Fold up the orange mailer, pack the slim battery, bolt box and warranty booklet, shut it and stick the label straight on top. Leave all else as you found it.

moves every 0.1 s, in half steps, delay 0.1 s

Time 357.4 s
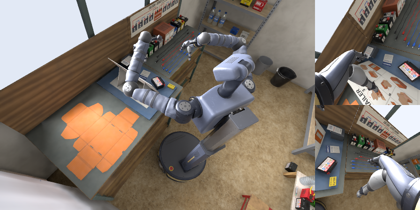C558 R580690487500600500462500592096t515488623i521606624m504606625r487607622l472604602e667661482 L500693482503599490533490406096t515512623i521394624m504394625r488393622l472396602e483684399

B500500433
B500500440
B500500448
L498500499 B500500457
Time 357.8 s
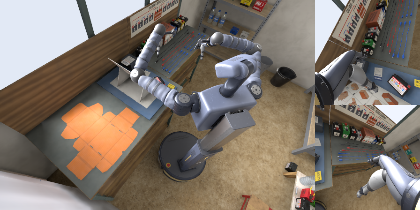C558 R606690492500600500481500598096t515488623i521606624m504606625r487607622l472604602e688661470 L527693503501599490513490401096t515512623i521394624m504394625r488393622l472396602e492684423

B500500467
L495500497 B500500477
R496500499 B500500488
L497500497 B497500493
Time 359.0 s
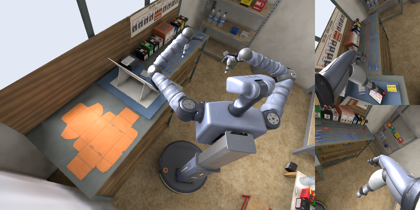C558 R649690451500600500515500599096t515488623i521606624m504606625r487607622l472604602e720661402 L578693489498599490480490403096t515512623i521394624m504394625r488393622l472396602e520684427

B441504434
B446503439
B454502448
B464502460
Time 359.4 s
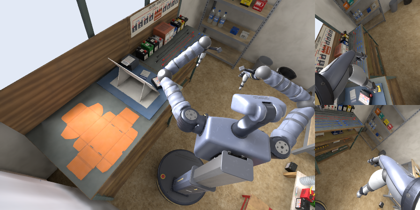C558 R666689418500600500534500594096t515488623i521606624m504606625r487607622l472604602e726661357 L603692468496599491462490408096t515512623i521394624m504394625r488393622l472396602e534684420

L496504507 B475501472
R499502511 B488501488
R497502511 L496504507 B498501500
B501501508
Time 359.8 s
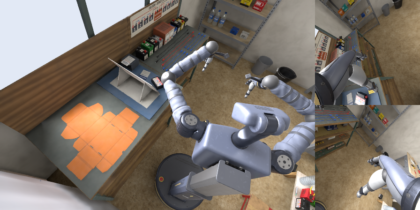C558 R668689409500600500538500592096t515488623i521606624m504606625r487607622l472604602e726661345 L608692462495600491457490410096t515512623i521394624m504394625r488393622l472396602e537684417

B501501515
R499500496 B500501522
L496496495 B500501529
R497498497 B500501536
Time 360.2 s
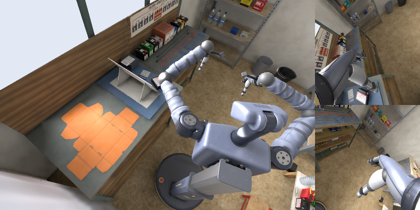C558 R661690414500600500532500595096t515488623i521606624m504606625r487607622l472604602e723661353 L598693463496599491463490408096t515512623i521394624m504394625r488393622l472396602e530684412

B500501543
B500501549
L498500501 B500501555
R498498499 L497498497 B500501560
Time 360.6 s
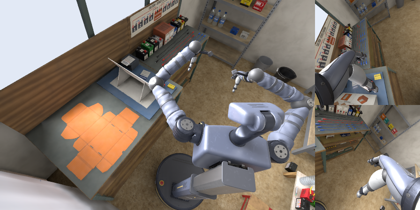C558 R644690422500600500518500598096t515488623i521606624m504606625r487607622l472604602e713661370 L573693460497599490477489403096t515512623i521394624m504394625r488393622l472396602e514684400

B499501564
B499501569
B500501573
B500501576
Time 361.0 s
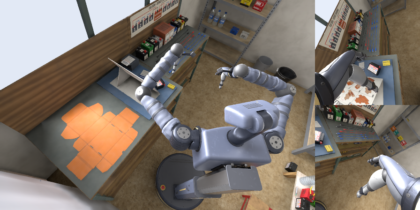C558 R617689427500600500497500600096t515488623i521606624m504606625r487607622l472604602e696661391 L540693450500599490498490401096t515512623i521394624m504394625r487393622l472396602e495684379

B499501578
R499500498 L499500498 B499501581
B500501582
B500501583
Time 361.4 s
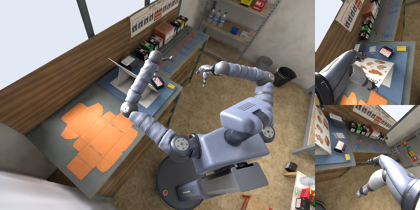C558 R582689425500600500470500595096t515488623i521606624m504606625r487607622l472604602e671661411 L501693426503599490525490404096t515512623i521394624m504394625r488393622l472396602e479684349

B499501583
B499501582
B499501581
B499501580
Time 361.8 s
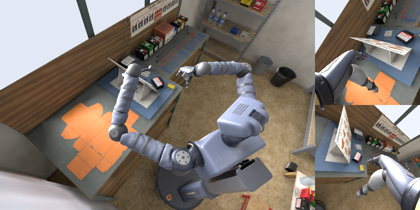C558 R555690417500600500450500586096t515488623i521606624m504606625r487607622l472604602e641661424 L476693401505599491546490412096t515512623i521394624m504394625r488393622l472396602e470684316

B499501578
B499501574
B499501570
B499501566
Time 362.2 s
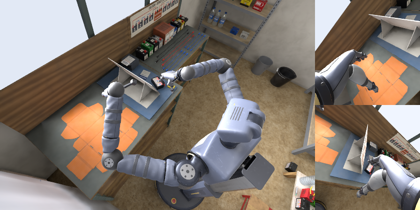C558 R529690403500600500431500573096t515488623i521606624m504606625r487607622l472604602e612661429 L457693369507599492565490424096t515512623i521394624m504394625r488393622l472396602e470684285

B499501562
B499502556
B499502551
B499502545
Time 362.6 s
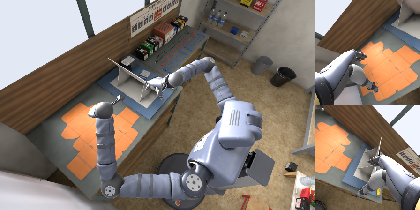C558 R512690388500600500420500559096t515488623i521606624m504606625r487607622l472604602e589661428 L447693341508599494577490437096t515512623i521394624m504394625r488393622l472396602e475684262

R503500503 L503500503 B499502538
B499502531
B499502525
L501498502 B499502519
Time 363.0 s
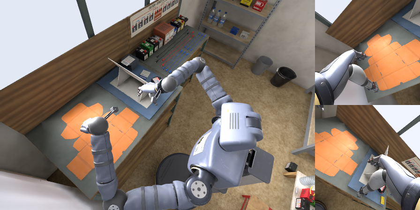C558 R504690378500600500414500551096t515488623i521606624m504606625r487607622l472604602e577661426 L444693326509599494583490445096t515512623i521394624m504394625r488393622l472396602e480684249

L501498502 B500502511
R501500502 L501500504
hold
L501500502
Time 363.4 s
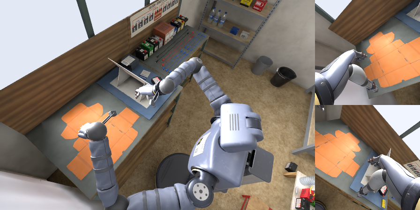C558 R503690376500600500413500549096t515488623i521606624m504606625r487607622l472604602e574661425 L443693323509599494584490447096t515512623i521394624m504394625r488393622l472396602e481684247

hold
hold
hold
hold
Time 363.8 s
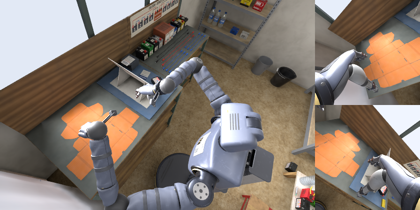C558 R503690376500600500413500549096t515488623i521606624m504606625r487607622l472604602e575661425 L443693323509599494584490447096t515512623i521394624m504394625r488393622l472396602e481684247

hold
B500500500
Lt500501500i500498500
Lt500508497i500491496m500495498r500498499
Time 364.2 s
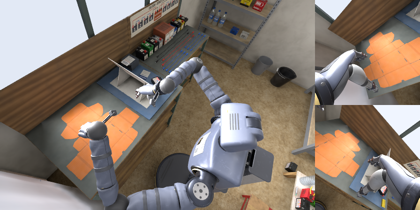C558 R503690376500600500413500549096t515488623i521606624m504606625r487607622l472604602e575661425 L443693323509599494584490447096t515512623i521394624m504394625r488393622l472396602e481684247

Lt499515492i500484491m500490494r500492495l499495497
Lt502520487i500479486m500481488r500485490l499489492
Lt501517488m500481486r500483488l498482484
Lt502510490i500489489l499486487
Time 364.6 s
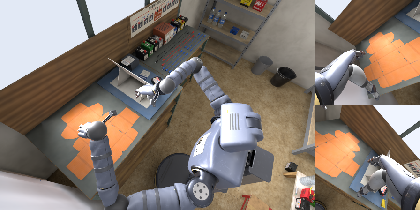C558 R503690376500600500413500549096t515488623i521606624m504606625r487607622l472604602e575661425 L443693323509599494584490447096t516532612i521375613m504377615r487380613l471385595e481684247

Lt500505495m500493494r500492494
Lm500497497r500494495l499496495
Rt503501500i500503499m500499500r500499500l500499500 Lt498501499l499497496
Rt500514502i502509496m500485501r500490501l500489505
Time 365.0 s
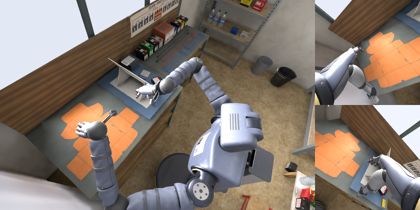C558 R503690376500600500413500549096t516488623i521606624m504606625r487607622l472604602e575661425 L443693323509599494584490447096t516536607i521370607m504369608r487370605l470377586e481684247

Rt498524502i502507497m500482501r499482503l497485507 Lt499500499r500499499
Rt498541502i503507497m499485502r497481502l496484506
Rt500541497i502507496m499482498r497482501l497483504
Rt504542489i501507496m500482497r499482499l498483503
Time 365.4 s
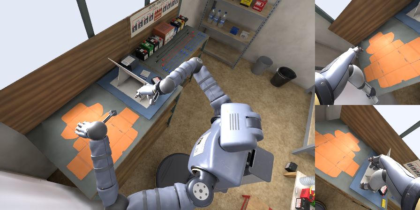C558 R503690376500600500413500549059t514526626i524614621m503586627r485586624l468585610e575661425 L443693323509599494584490446096t515536606i521370607m504369608r487369605l470376585e481684247

Rt507540482i501507496m501483496r501482498l500484502
Rt508536477i501507496m501483495r502483497l503484500
Rt508530474i501507496m501484494r502483495l505485499
Rt506522477i500507496m501485493r502484494l506486498
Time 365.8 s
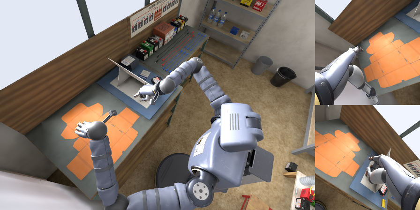C558 R503690376500600500413500549004t523572602i525618619m504563620r486564621l470565611e575661425 L443693323509599494584490446096t515536606i521370607m504369608r487369605l470376585e481684247

Ri500507496m501486492r502485493l506486496
Ri500507496m500486491r502485492l506486495
Ri501507495m500487490r502486491l505487494
Rt504499499i501506495m501488489r502487490l504487493
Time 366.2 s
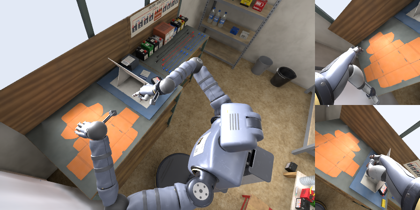C558 R503690376500600500413500549000t527584587i525625615m505546610r489544611l478548606e575661425 L443693323509599494584490446096t515536606i521370607m504369608r487369605l470376585e481684247

R489522505499500498500t505499500i501506495m501489489r502488489l504488493 L488522495
R470558511496502495500t505499500i501506495m500490488r502489489l506489492 L468556488
R456582514493504491500t505500499i501506495m500491488r501490488l508490491 L454580484
R450586516493504491500t505500498i500506495m500493487r501491487l508497495 L450586483
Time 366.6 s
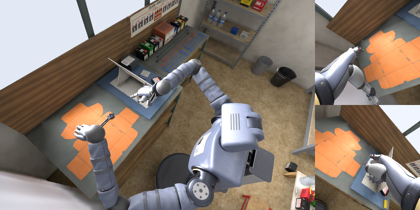C558 R496703379505600497414506551000t534583587i526629612m505531593r491529595l481531595e572667425 L436706320509599494584489446096t515536606i521370607m504369608r487369605l470376585e481689244

R453586517495504491500t505500499i500506494m500495488r501493488l506499495 L451584482500498500500
R457584516496504493500t500500501i500506495m500498491r501496490l504499496e478538489 L456582483
R457584516494504493500t496500502i501506495m500500493r500498492l504499496e480536489 L456582483
R457584516494504493500t493500501i501506494m500501494r500499493l504499495 L454582484
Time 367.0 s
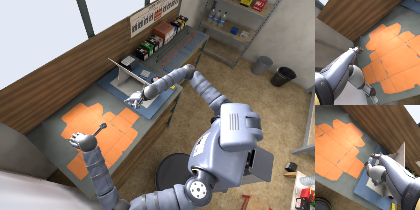C558 R488719382510599493416513553000t535583587i526634608m506528582r492524584l482529591e567676423 L427722317509599494584489447096t515536606i521370607m504369608r487369605l470376585e483697242

R455586517496504493500t493500500i501506494m500502494r500500494 L451584482
R454586515495504491500t495500500i501506494m500502495r500501494l504500496 L452584484
R455584517495504491500t496500500m500502495r499501495l504500495 L454582484500498500500
R455584517494504493500i500505494m500503496r499501495 L456582483
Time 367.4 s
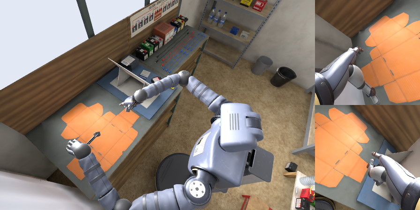C558 R476740386518598488419522555000t527584587i527641601m506531574r492525576l483528586e561686418 L415743313510599494584489448096t515536606i521370607m504369608r487369605l470376585e484703244

R457584516495504495500i500505494m500503496r499502495l503500495e472536466 L456582483e502518516
R457584516496504493500i500505494m500503496r499502495l503500495 L454582484
R464580512496502495500m500503496r499502495l503500495 L463578486
R479578506498502499500m500503496r499502496l503499495 L479576493
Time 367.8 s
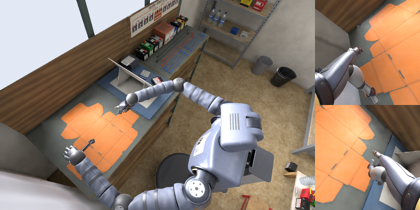C558 R469756388523596484421527555000t526584587i527645596m506535570r492527570l483528581e554694409 L407759310510599494584489448096t515536606i521370607m504369608r487369605l470376585e485707249

R493554504500502500500i500500499m500503496r500503496l502499495 L493552498
R501522502i500499500m500503496r500503496l502500495 L500520500
Ri500498502m500504497r500503496l501500495
Rr499503496l501501496
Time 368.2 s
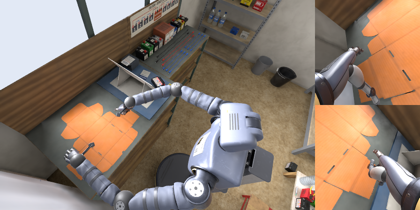C558 R468764389523596484422528556000t526584587i527644595m506539565r491531565l483527576e553698407 L406766310509599494585489448096t515536606i521370607m504369608r487369605l470376585e485710251

Rr499503497l501501496
R500512494r499503497l501501496 L502510499
R503532487r499504497l501501495 L508526500501498502500
R504538484r499504497l501501495 L512532499
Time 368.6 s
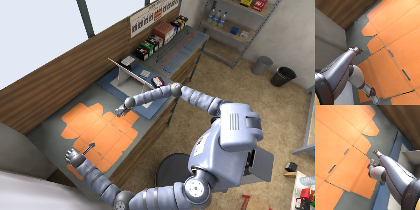C558 R468767388523596484422528556000t526584587i527643597m506541564r490535561l483528571e553700406 L407768310509599494585490448096t515536606i521370607m504369608r487369605l470376585e486711250

R503528489l501501496 L510528497
R502522493r500501499l500501496 L508520500
R501518498l500502496 L506516500
R500512500l500502496 L504510501
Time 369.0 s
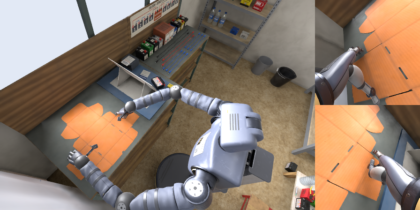C558 R468772386522596484422527556000t526584587i527644596m506541564r490538558l482529566e553703404 L409773309508599495585490448096t515536606i521370607m504369608r487369605l470376585e487714249

R500506500l500502496
Rl500502496
R500504500498500499500i501499502l500502496
Ri502498502l500502497
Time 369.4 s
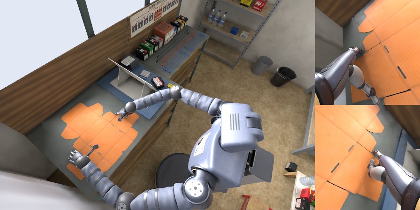C558 R468773386521596485421526556000t526584587i526644596m506541564r490538558l481532561e553703404 L409774309508599495585490448096t515536606i521370607m504369608r487369605l470376585e487714250

Ri502497503l500503497
Ri503499500l500503497 Le507518509
Ri502498502l500503497 L498500501e513532515
Rl499503497 Le516534518
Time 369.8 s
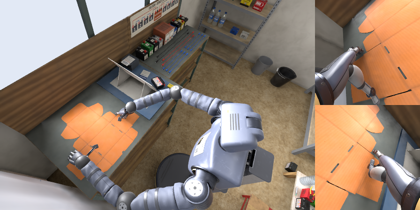C558 R468773386521596484421526556000t526584587i527644596m506541564r490538558l480535557e553703405 L409774310508600495585490448096t515536606i521370607m504369608r487369605l470376585e489718251

Ri501497504l499503497 Le514530519
Ri500496504 Le514528521
Ri499496504 Le515528523
Ri499496504 Le515526525
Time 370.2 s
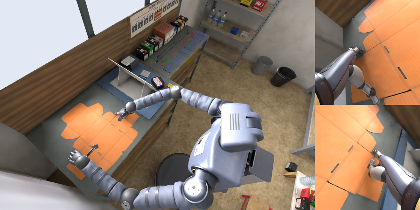C558 R468773386521597484421526556000t526584587i527643597m506541564r490538558l479538554e553703405 L409774309509600495585490449096t515536606i521370607m504369608r487369605l470376585e492724256

Le514524529
Ri499497505 Le515522531
Ri499496506 L500500500e515522533
Ri500496506 Le514518534
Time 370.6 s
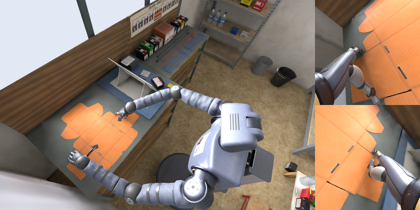C558 R468772385521597484421526556000t526584587i526643597m506541564r490538558l479538554e553703405 L409774309509599495585490449096t515536606i521370607m504369608r487369605l470376585e495729262

hold
Ri502501498
Ri503504493 L500500500500500500500
Ri503504493 L500500500
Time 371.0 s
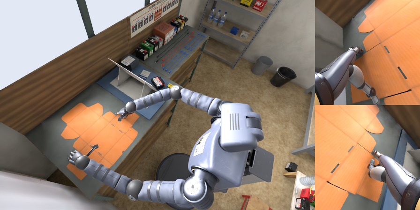C558 R468773386521597484421526556000t526584587i527644596m506541564r490538558l479538554e553703405 L409774309509599495585490448096t515536606i521370607m504369608r487369605l470376585e496730265

Ri503503495
Ri501500500
R504500491i498496506 L508504500
R509500479i496496507e498494501 L518508499
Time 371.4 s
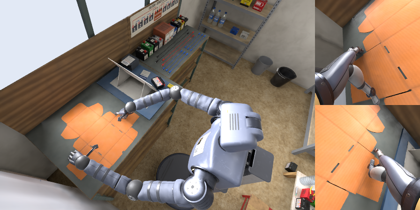C558 R469773384522596484422527556000t526584587i528646592m506541564r490538558l479538554e553703404 L410774309508600495585490448096t515536606i521370607m503368607r487369605l470376585e496731264

R520500469i495496507 L529508486499502498500
R531502462i496494508 L536508471m501503501
R539502460i498490511 L541508461499502498500m501504502e531534462
R542502457i502493508 L542508457499502498500i500501500m500505503e532534460
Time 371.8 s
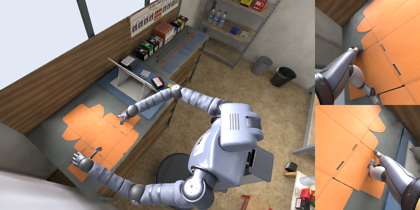C558 R474773378521596484421526556000t526584587i523645596m506541564r490538558l479538554e555703407 L416775305508600495584491447096t515536606i521369607m504367606r487369605l470376585e502737258

R542504457i506497503 L541506455499502496500
R542506457i510500499 L541506455499502496500m499506504
R542506457i511501497 L541508455499502496500i500501501
R542504457i508500498e503500503 L543508455499502496500m499506504
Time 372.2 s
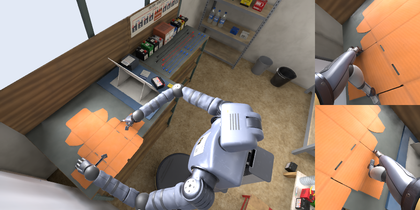C558 R484773368521596484422526556000t526584587i532646593m506541564r490538558l479538554e557704409 L426775294507600496584492446096t515536606i520369606m504367607r487369605l470376585e509743248

R541502455i503499500 L543508455m499507504
R540500456i497495505 L543508455496504495500m500507504
R540502458i491494508 L543508455i502502501m500507504
R537502461i488494508 L542508457m500508504
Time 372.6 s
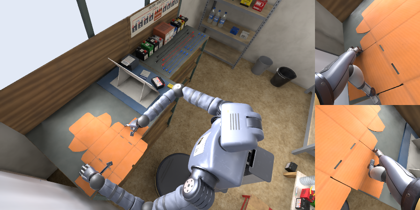C558 R493773358521596484422526556000t526584587i527645595m506541564r490538558l479538554e558705410 L435775285507600495583492444096t515536606i521370607m504368607r487369605l470376585e516746237

R524502475i488496506 L529508471498502494500
R509504489i491495506 Li501501501m500508504
Ri498495506 Li500501501
R501504502i506496505 Lm500508505
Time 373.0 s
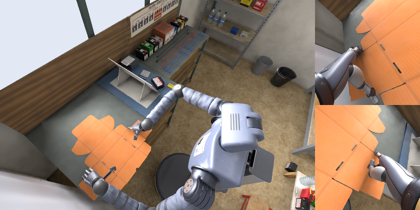C558 R495773356521597484421526556000t526584587i519643597m506541564r490538558l479538554e558706409 L437774282507600495582492444096t515536606i522371607m504369608r487369605l469376585e519747234

Ri513501499
Ri514504494e510528497
Ri514504494e520560490 Li499500500
R498504499i512503493e526576482 Li500499500
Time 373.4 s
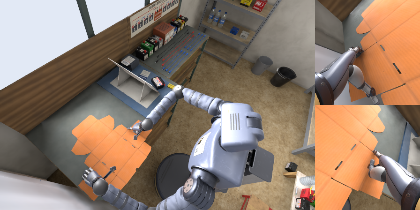C558 R495773356521596484422527556000t526584587i530646593m506541564r490538558l479538554e560712409 L437774282507600495582492444096t515536606i520371608m504370608r487369605l469376584e519747234

Ri508503493e526576476
Ri501502496e526574468
Ri492496505e525572462 Lm499507504
Ri489494510e525568458 Li502499500
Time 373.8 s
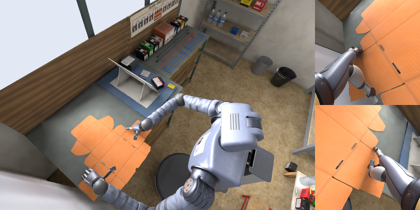C558 R495773356522596484422527556000t526584587i532648589m506541564r490538558l479538554e566728402 L437774282507600496582492444096t515536606i521371608m504370608r487369605l469376584e519747234

Ri490493510e524564452
Ri490495507e525558447 Li502499499
Ri492493508e523554442
Ri495493508e521550436
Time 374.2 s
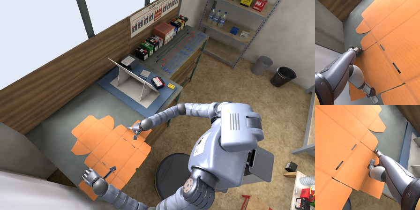C558 R495773356521596484421527555000t526584587i522645595m506541564r490538558l479538554e571740391 L437774282507600495582492444096t515536606i522370607m504370608r487369605l469376584e519746234

R501504502i501493509e515538448
Ri506493508e507518473 Li499500500
Ri510493508 Lm499507503
Ri513496504 Li499501500
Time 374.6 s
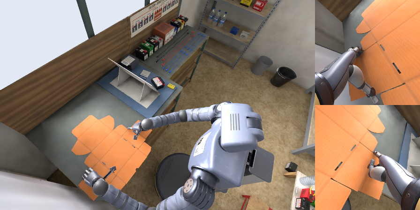C558 R495772356521597484421526556000t526584587i525642599m506541564r490538558l479538554e573745384 L437774282507600495582492444096t515536606i522370607m504370608r487369605l469376584e519747234

Ri513500498
Ri511504494
R500490506499490496500i505504493e492484525 L496490495
R498470521499482498500i498505493e487464556 L493466496499504496500
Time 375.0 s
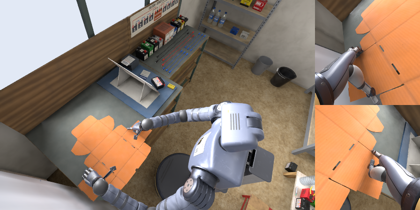C558 R495771358522596485419526553000t526584587i536644595m506541564r490538558l479538554e573745386 L437773282508600495582490443096t515536606i521370607m503375611r487369605l469376584e519746234

R495470535499476504500i491506493e497460569 L508460512500510500500m501502501
R498488538498470509500i492504496e517476562 L536470533502516501500m501495498
R499500540499468513500i495501499 L557486546503518503500m501494497
R494506539500468515500i499497503 L562496551504518505500
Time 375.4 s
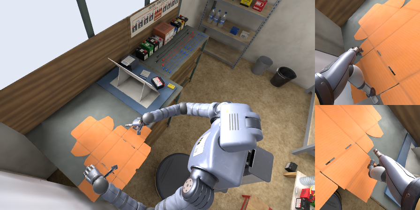C558 R494768365518598489409521537000t526584587i527648592m506541564r490538558l479538554e576739399 L443767288506600496576493435096t515536606i521370607m504372609r487369605l469376584e519746233

R490508538500470515500i499496505 L564502551505518505500
R488510539502470514500 L562504551505518505500
R489510541502470516500 L563502553505516503500
R489510541500470516500i500499501 L563502553505516503500e530520512
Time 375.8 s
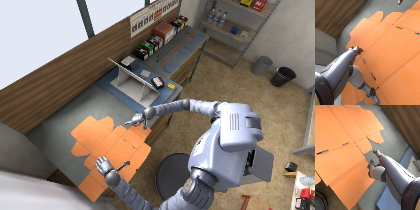C558 R491770374510599494402510514000t526584587i527644596m506541564r490538558l479538554e583738407 L457768299502600499567498426096t515536606i521370607m504370608r487369605l469376584e526750234

R486510539500470515500 L549512534505514505500
R482510538500470515500 L532524512507508504500
R479510537500470515500 L522532498507506504500
R477510538500468515500 L519532495508506506500
